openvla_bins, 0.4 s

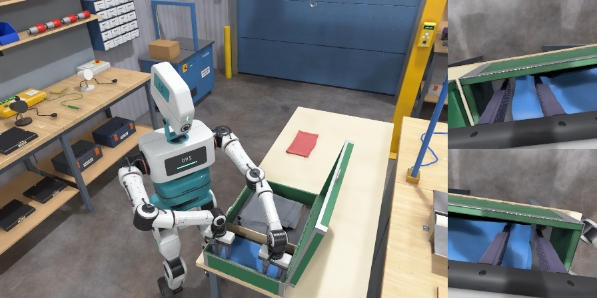R -6 502 1534, 8 84 54, -89 -18 43, 48. L 205 558 1440, -3 81 59, -89 -29 35, 48. Base. Camera 1319, -4 -82 -57

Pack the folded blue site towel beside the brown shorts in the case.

124 124 127 128 128 128 96 131 126 125 128 128 128 96 128 128 128
